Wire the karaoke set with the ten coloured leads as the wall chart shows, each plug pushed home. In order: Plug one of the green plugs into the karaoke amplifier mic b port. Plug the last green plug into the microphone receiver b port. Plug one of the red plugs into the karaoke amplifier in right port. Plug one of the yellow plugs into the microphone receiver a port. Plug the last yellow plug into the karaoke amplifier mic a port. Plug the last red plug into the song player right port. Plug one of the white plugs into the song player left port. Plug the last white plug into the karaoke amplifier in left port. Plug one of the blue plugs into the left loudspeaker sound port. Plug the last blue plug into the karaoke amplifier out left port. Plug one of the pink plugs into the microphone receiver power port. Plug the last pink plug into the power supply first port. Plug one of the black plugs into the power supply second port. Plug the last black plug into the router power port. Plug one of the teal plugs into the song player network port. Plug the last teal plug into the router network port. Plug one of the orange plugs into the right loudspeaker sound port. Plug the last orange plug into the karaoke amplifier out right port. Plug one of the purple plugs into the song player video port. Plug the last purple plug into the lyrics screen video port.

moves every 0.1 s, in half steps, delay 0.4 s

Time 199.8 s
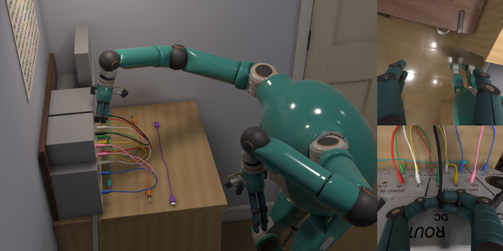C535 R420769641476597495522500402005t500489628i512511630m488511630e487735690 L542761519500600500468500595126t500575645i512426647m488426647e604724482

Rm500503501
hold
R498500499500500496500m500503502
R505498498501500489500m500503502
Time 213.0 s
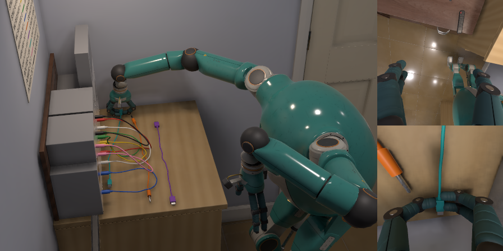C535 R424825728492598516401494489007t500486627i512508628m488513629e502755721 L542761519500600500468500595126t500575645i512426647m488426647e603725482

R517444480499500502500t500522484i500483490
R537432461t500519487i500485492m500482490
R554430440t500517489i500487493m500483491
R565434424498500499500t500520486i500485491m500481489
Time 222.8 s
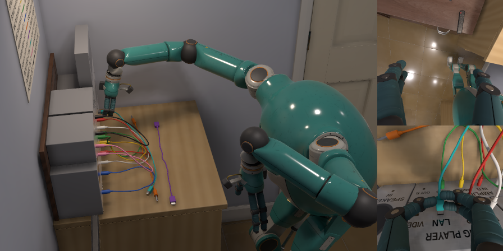C535 R419792683477597491519495402006t500486630i512507630m488512632e500744718 L542761519500600500468500595126t500575645i512426647m488426647e604725482

R488500498t500523482i500482488m500479486
R484500496t500525480i500480487m500477484
R484500496
R480500496
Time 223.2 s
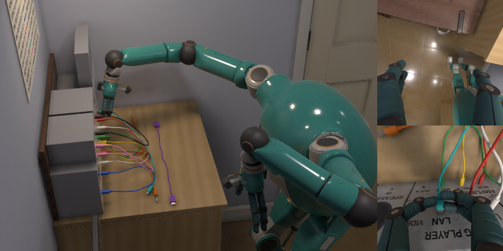C535 R417792682477597491519495402006t500486630i512507630m488512632e498745717 L542761519500600500468500595126t500575645i512426647m488426647e604725482

R478500495
R475500496
R473502495
R478502495
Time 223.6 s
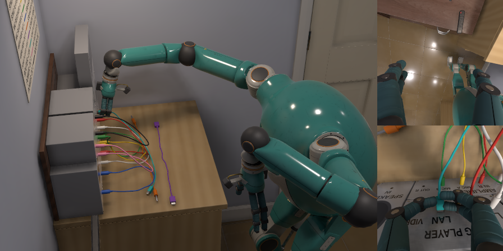C535 R416792682477597491519495402006t500486630i512507630m488512632e497745715 L543761519500600500468500595126t500575645i512426647m488426647e604725482

hold
hold
R486502497i500481487
R490502497t500519486i500487492m500483489
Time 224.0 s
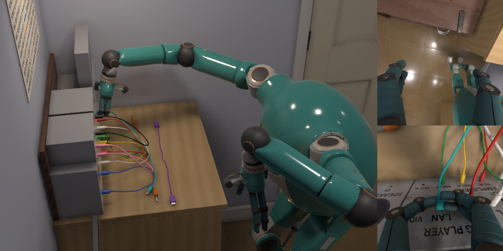C535 R414792682478597491519496402006t500486630i512507630m488512632e496745713 L543761519500600500468500595126t500575645i512426647m488426647e604725482

R490502497t500506495i500500498m500495495
R492500498t500496499i500509500m500504498
R498484499t500495500i500510502m500506499
R513468498t500495500i500510502m500505499
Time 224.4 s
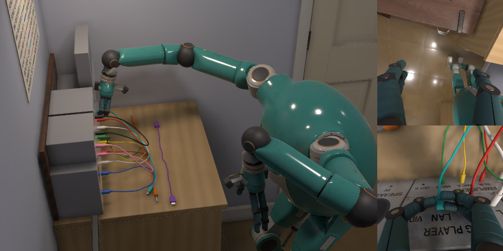C535 R414792682477597491519496402006t500486630i512507630m488512632e496745713 L543761519500600500468500595126t500575645i512426647m488426647e604725482

R547468489500498500500i500508502m500503500e527474535
R581482479500492500500t500497500m500503500e545472556
R604494469499480497500t500496500i500503500m500504500e553476562
R615506461500470496500e553478553
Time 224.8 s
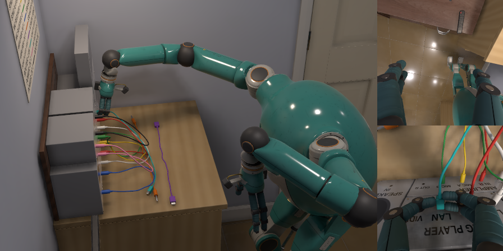C535 R414791682477597491519496402014t500483629i512513629m488515630e497745714 L542761519500600500468500595126t500575645i512426647m488426647e604725482

R616518453500464496500m500502500e549478544
R612530446498462495500
R604542440498462495500
R595556435501464494500
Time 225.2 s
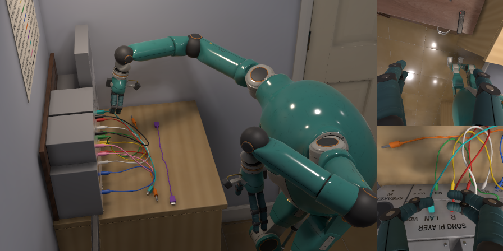C535 R430786678477597490526496404024t500479629i512521631m488520630e505739724 L542761519500600500468500595126t500575645i512426647m488426647e604725482

R587564433500472496500
R584566431499482497500
R576558438
R567548450499496497500
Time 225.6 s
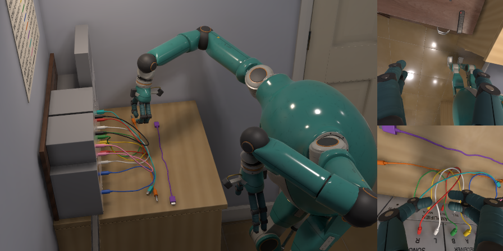C535 R454792667483597485551495414027t500477629i512521631m488522630e514736732 L542761519500600500468500595126t500575645i512426647m488426647e604725482

R551536464
R536524474
R520510488
hold
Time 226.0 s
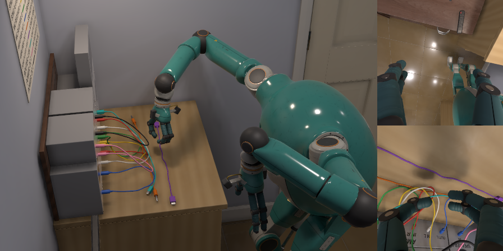C535 R472806653487598483562495422027t500477629i512521631m488522630e511741731 L542761519500600500468500595126t500575645i512426647m488426647e604725482

hold
hold
hold
hold
